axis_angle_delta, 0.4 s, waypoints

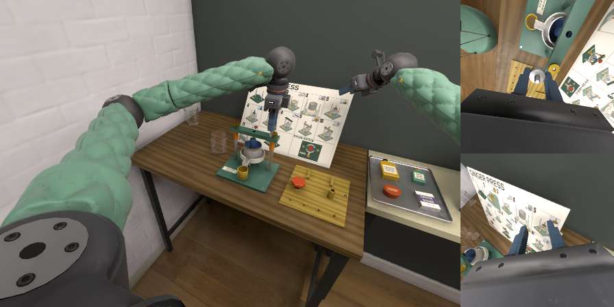R 1059 250 319, 47 65 -60, 81 -58 1, 39. L 738 389 252, 0 0 -100, 95 30 0, 29. Base. Head 41 35. Camera 133 64 609, 61 53 -58, 65 -76 0

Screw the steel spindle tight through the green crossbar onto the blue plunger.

right position: 0.0 0.0 0.0
left position: 2.1 8.2 0.4; rotation: 0.01 -0.03 1.00 9.4; gripper: 2.3
base: 0.0 0.0 0.0
